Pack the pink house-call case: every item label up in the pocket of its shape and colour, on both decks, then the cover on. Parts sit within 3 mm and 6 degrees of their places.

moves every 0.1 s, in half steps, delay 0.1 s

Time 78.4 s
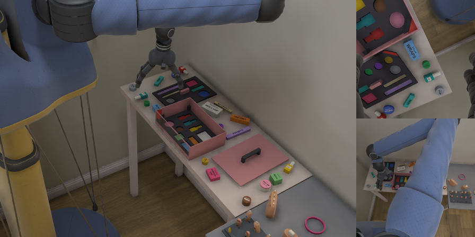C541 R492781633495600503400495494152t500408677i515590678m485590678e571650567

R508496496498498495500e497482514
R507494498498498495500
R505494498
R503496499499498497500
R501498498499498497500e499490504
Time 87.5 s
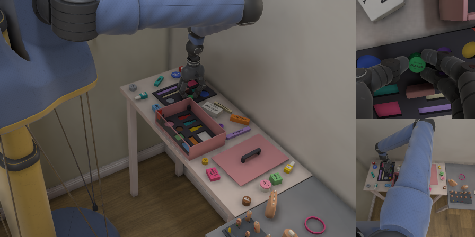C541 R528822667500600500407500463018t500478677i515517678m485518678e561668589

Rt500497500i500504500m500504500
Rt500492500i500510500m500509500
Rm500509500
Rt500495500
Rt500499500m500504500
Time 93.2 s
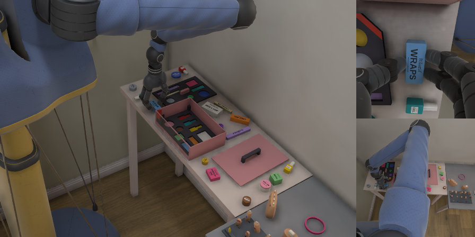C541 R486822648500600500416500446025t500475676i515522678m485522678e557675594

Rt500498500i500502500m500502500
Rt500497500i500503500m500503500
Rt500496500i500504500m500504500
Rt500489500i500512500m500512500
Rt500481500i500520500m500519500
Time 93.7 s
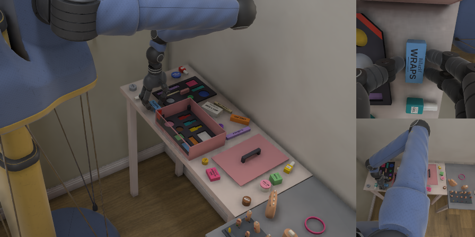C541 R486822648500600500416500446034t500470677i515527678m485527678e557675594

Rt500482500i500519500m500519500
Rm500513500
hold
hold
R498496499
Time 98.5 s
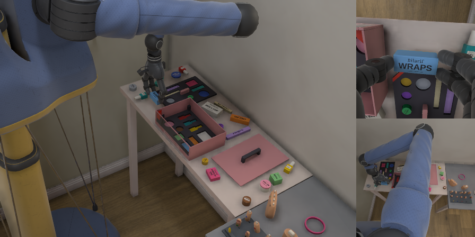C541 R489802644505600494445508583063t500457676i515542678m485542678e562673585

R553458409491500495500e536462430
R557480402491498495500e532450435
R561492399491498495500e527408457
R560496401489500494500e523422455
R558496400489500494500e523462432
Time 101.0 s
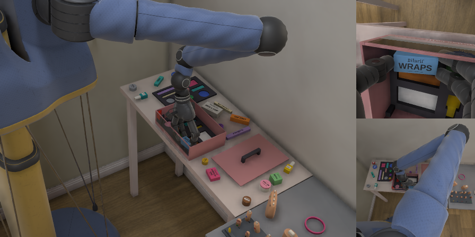C541 R523818587515596478446526580063t500457676i515542678m485542678e574670547

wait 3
Rt500505499i500496499m500496499
Rt500499500i500499500m500499500
Rt500499500i500502500m500502500
Rt500498500i500503500m500503500
Rt500498500i500503500m500504500
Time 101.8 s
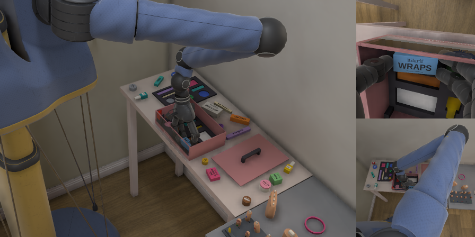C541 R523819587515597478446526580066t500455676i515543678m485543678e574671547

Rt500498500i500503500
hold
hold
R498488499
R498470499m500502500
R497454501m500501500
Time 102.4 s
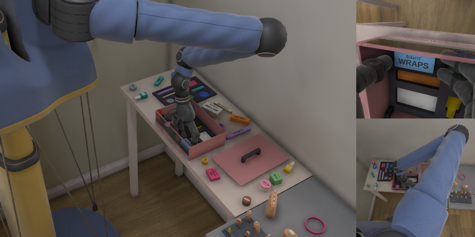C541 R523817587515597478446526580071t500453676i515546678m485546678e574669546

R497448501e505466493
R496460500m500499500e504472495
Re501488496
R498496499
hold
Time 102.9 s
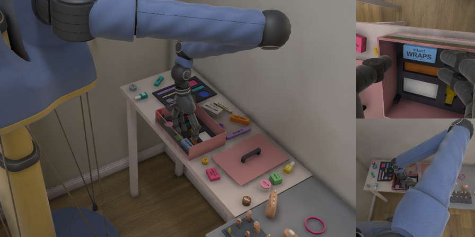C541 R523808587515597479446526580071t500453676i515546678m485546678e575663546

hold
hold
R498478499503512499500t500504500i500496500m500496500
R501458496508528496500t500512500i500488500m500488500
R513448483513546494500t500512500i500488500m500488500
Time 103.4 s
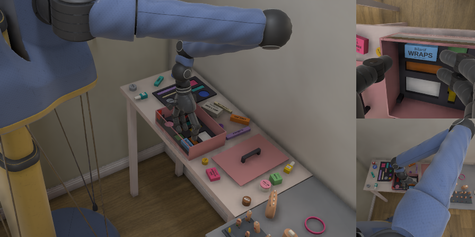C541 R524804586514597480455524586062t500457677i515542678m485542678e576660542

R522450470517560494500t500512500i500488500m500488500e510462391
R532464460518570496500t500511500i500488500m500488500
R537480456518576496500t500503500i500498500m500498500
R538492454516578497500t500502500i500498500m500498500
R538500454515578499500t500502500i500498500m500498500e481500361
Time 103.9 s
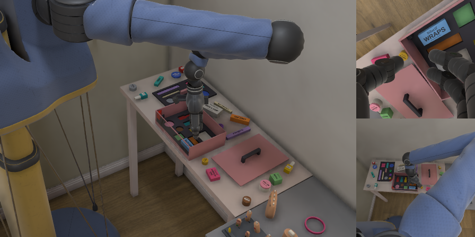C541 R533796576507599489520509597038t500470677i515530678m485530678e576655508

R536514456515578499500t500506499i500494499m500495499e476506370
R534526459515578501500t500501500i500499500m500499500e471512381
R527546467514572503500t500504499i500497499m500497499e471524411
R516560478512562502500t500500501i500499500m500499500e477534436
R506560489506538502500t500503500i500498500m500498500e483546464
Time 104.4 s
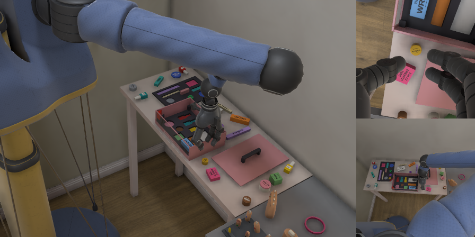C541 R541807567500600499579500561028t500475676i515525677m485526677e569660482

R501546498502514501500t500506498i500495499m500496499e489544479
R497524501t500499500i500500501m500500501
Ri500501501m500501501
hold
Ri500501500
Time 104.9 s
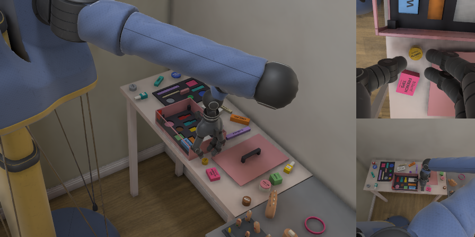C541 R542813566500600500583500556028t500474676i515524678m485525678e568666480

R496500500
R495512502t500499500
R493526502
R493534502
R496536500
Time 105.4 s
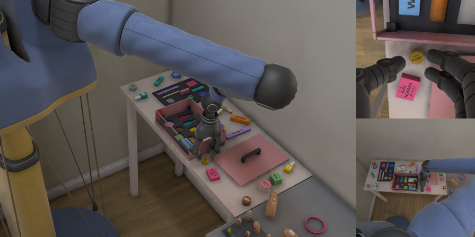C541 R541819567500600499583501556029t500473676i515525678m485525678e568669483

R496528500
R496518499
R498506499
R497500501
hold
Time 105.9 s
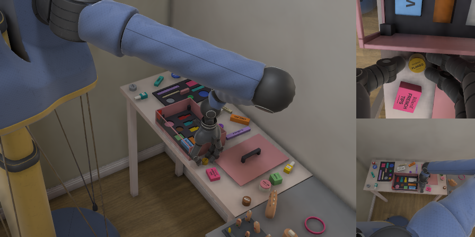C541 R541824567500600500583500556029t500473676i515525678m485525678e568672484

hold
Rt500504500i500496500m500495500
Rt500505500i500495500
Ri500495500m500494500
Rt500505500i500495500m500494500
Rt500499500i500495500m500499500
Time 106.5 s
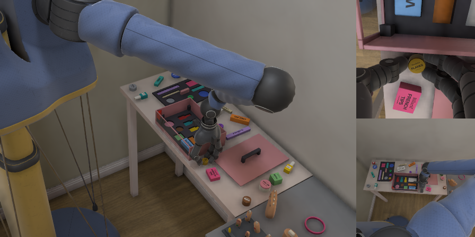C541 R541824567500600500583500556019t500478677i515519678m485520679e568672484

Rt500499500i500495500
Ri500494500
Rt500502499i500499499m500497499
Rt500506498i500498498m500495498
Rt500509497i500496498m500493498
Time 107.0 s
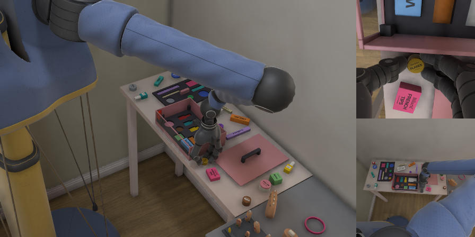C541 R541824567500600500583500556018t500477677i515516678m485519678e568672484

R496494499m500494498
R496476499t500507498
R497452501t500506498e500474483
R498420506500498500500e500458477
R493400514500494500500i500495498e500454483
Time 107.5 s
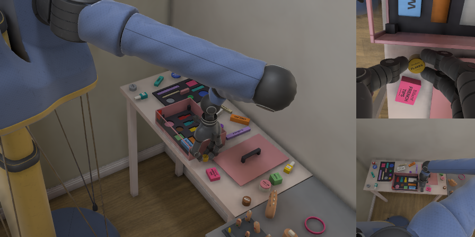C541 R541814567500600500582500557016t500478676i515516678m485519678e568667481

R481406546500490500500t500508498i500494498m500493498e511464523
R468428582498486499500t500509497m500492497e527480572
R462458610498482499500e532498616
R458486621498480499500i500494498e531506635
R455498622499480502500t500507498i500495498m500493498e521512640
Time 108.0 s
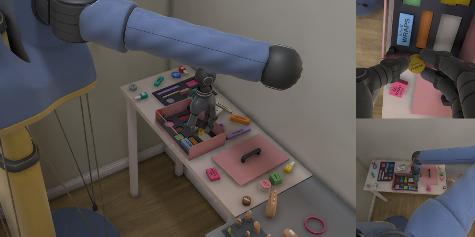C541 R533799590500600500573500568016t500479676i515516678m485519678e574662504

R455498618499480502500t500506498i500496498m500494498e512512635
R453496617500478500500e505514632
R453496617501476498500i500496499e498516627
R455498618501476498500e492510627
R455498618500478500500e484510624
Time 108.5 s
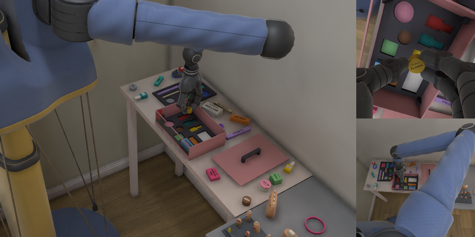C541 R521799622500600499557500582016t500479676i515516678m485519678e575665543

R454502619502480501500e477510620
R455514616502480501500e471518613
R462540599502482501500e467538596
R471568574503486499500e469548572
R483574541503490499500t500507498i500494498m500493498
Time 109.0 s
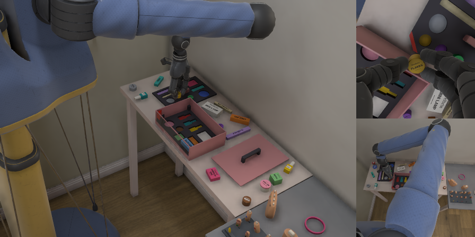C541 R510808651500600499542501591016t500479676i515516678m485519678e566672574

R493566514503494499500t500508497m500492498
R497548501503496499500t500509497
R499528497m500492497
R499512497t500507497i500495498m500493497
Rt500506498i500496498m500494498
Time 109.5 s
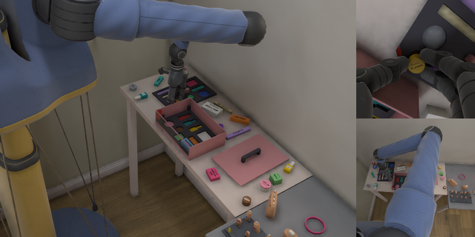C541 R510820653500600500538500592016t500479676i515515678m485518678e564681576

R498498499
hold
Ri500496499
hold
hold
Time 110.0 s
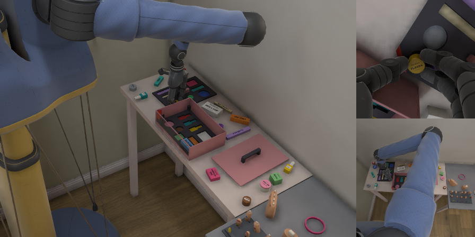C541 R510820653500600500538500592016t500478676i515516678m485519678e564681576

R498496499
hold
R498498499
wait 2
R494498504
R493498506
R494500504
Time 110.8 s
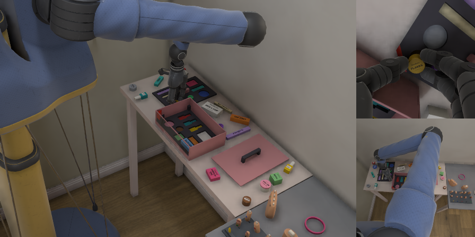C541 R509820654500600500538500592016t500478676i515516678m485519678e564681576

R496502500
R498504499
R498504499
R497504501
R497504501
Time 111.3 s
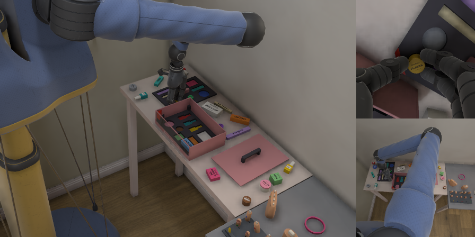C541 R509822654500600500538500592016t500478676i515516678m485519678e563682577

hold
hold
Rt500505499i500497499m500495499
Rt500502500i500499500m500498500
Rt500499500i500501500m500501500
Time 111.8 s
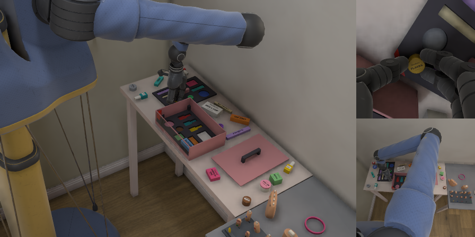C541 R509822654500600500538500592017t500478677i515516678m485519678e563682577

Rt500498500i500502500m500502500
Rt500497500i500504500m500504500
Rt500496500i500505500m500505500
Rt500495500i500508500m500506500
Rt500495500i500506500m500506500
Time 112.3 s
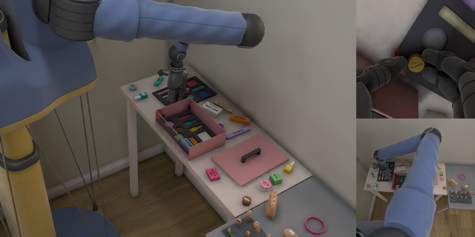C541 R509822654500600500538500592025t500474677i515521678m485523678e563682577

Rt500495500
hold
R498496499
R498486499t500502500i500499500m500499500e501490503
R497472501t500506499i500496499m500495499e503482503
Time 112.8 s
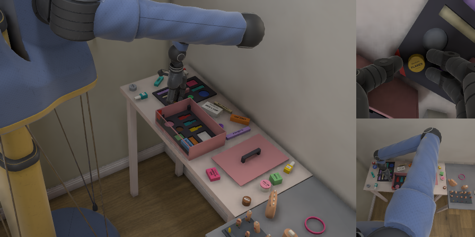C541 R509822654500600500538500592035t500469677i515525678m485527678e563681577

R497466501t500510497i500493498m500492498e505482498
R496466499t500501500i500501500m500499500e506482496
R496480499t500498501m500502501
R497492501
hold
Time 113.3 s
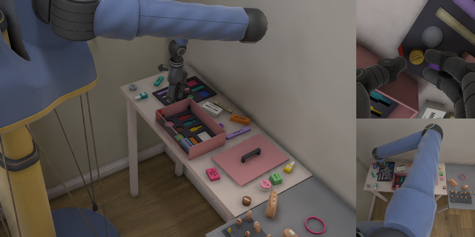C541 R509815654500600500538499592028t500473676i515524678m485524678e564677576

Rm500501500
hold
hold
R498478499500498500500
R503456497500494500500
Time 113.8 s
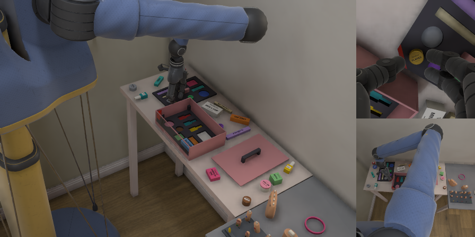C541 R509814654500600500538500593030t500473676i515525678m485525678e565676576

R515436488500488500500
R532426476500482500500e524438464
R560440458500474500500
R580464444497468501500
R592484436497466501500
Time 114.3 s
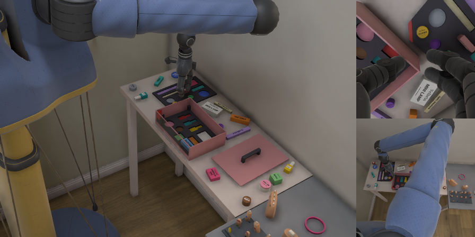C541 R522799645500600501518499598030t500473676i515525678m485525678e572662562

R594494435498464499500e524468413
R592498434500464500500e518468417
R592498436500464500500
R592506436498466499500
R587518438498470499500e506492436
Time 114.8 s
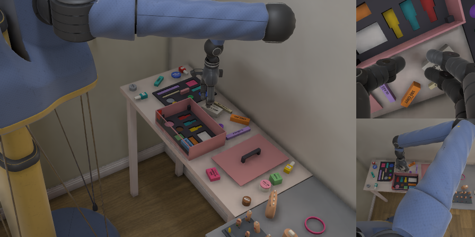C541 R549799627500600500483500599030t500473676i515525678m485525678e576655539

R566542454501474498500
R543562469501480498500
R518558485499488497500
R504540495499494497500
R496518500
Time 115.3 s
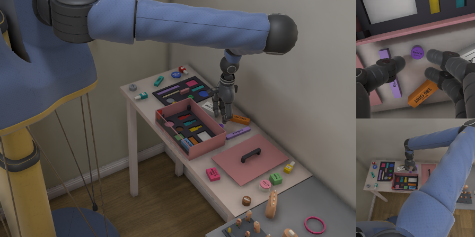C541 R561813619500600500468500595030t500473676i515525678m485525678e576661534

R496502500
hold
hold
hold
hold
hold
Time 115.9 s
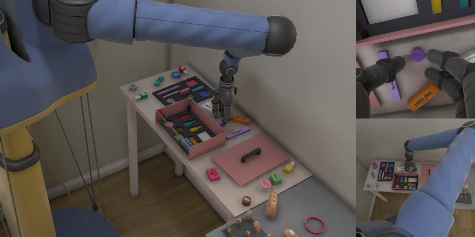C541 R561813619500600500468500595030t500473676i515525678m485525678e576661534

R497498503
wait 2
R498496499
hold
R497504501
R497520501e498512512
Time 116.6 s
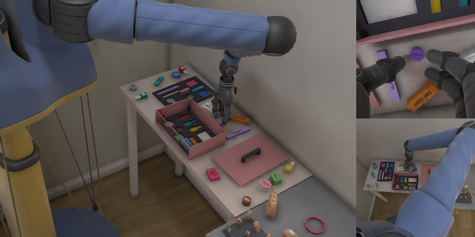C541 R561814620500600500468500595030t500473676i515525678m485525678e576662535

R497532501
R497536501
R496532499
R496520499
R496512499
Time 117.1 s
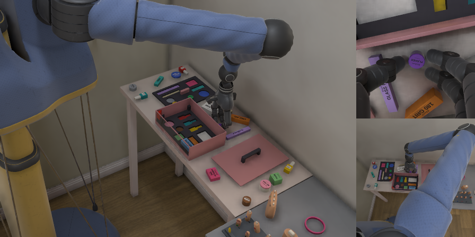C541 R561822620500600500468501595030t500473676i515525678m485525678e575667537

hold
R497498501
hold
hold
Rt500505500i500496500m500495500
hold
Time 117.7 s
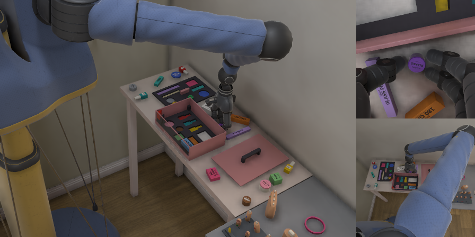C541 R560824620500600500468500595028t500474676i515524678m485524678e575668538

Rt500505500i500496500m500495500
Rt500505500i500496500m500495500
Rt500505500i500496500m500495500
Rt500499500i500495500m500499500
Rt500503499i500499500m500497499
Rt500507497i500497498m500495498
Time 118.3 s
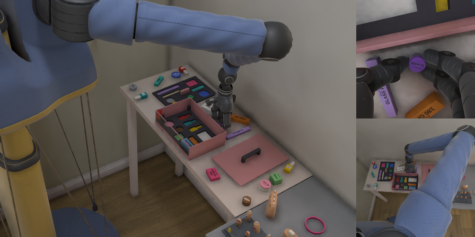C541 R560824620500600500468500595019t500478677i515519678m485519679e575668538

Rt500510497i500496498m500494498
Rt500507497m500495498
R497486501t500507498m500494498
R497468501500498500500i500495499
R494442504500496500500m500493498e505462491
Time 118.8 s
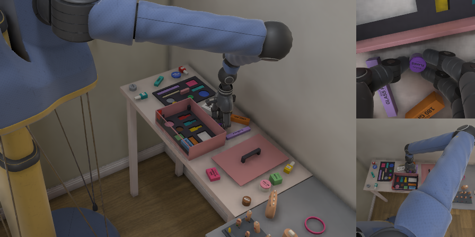C541 R561822620500600500468500595017t500480676i515519678m485519678e575666537

R486418510500490500500i500494498e507446494
R473408526500484500500t500508497e504450506
R451414546499480502500t500509496i500493497m500492497e500456534
R433438565497476501500t500510496e496470563
R422466578498472499500e490492586
